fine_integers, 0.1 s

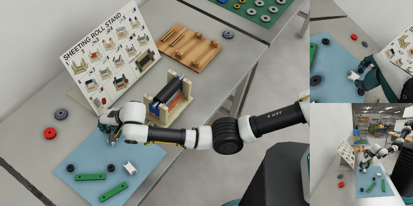R 696 -193 68, 0 0 -100, 92 -39 0, 37, tips 15 21 125, 24 73 125, 6 73 126, -10 40 66, -22 39 60. Base. Camera 435 455 1233, 8 -57 -82, -99 -14 0
69569,-19257,6841,26214,17278,9,3690,1528,2090,12475,2391,7278,12542,635,7281,12570,-999,4017,6574,-2164,3931,5952,0,0,0

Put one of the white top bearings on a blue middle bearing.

69653,-19414,4078,26209,17291,21,3685,1540,2074,12476,2323,7322,12559,630,7287,12593,-1005,4015,6579,-2141,3934,5962,-6,-5,-4
